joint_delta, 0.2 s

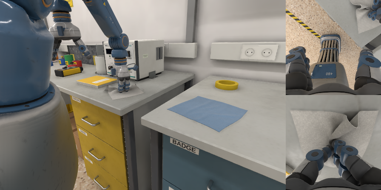R joints -12 68 -44 81 32 40 126, 544 -273 904, 0 0 -100, -93 -37 0, 0, tips 0 -9 117, 15 7 119, -16 7 119. L joints -43 49 -14 94 -8 49 129, 439 -85 1082, 0 0 -100, 0 -100 0, 115, tips 0 72 116, 15 -71 117, -15 -71 117. Torso joints 298. Camera -198 -318 1135, 93 -7 -35, -9 -100 -4

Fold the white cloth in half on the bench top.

R492488495510497504501500t500509494i500496498m501496498 L500499500502500499500500
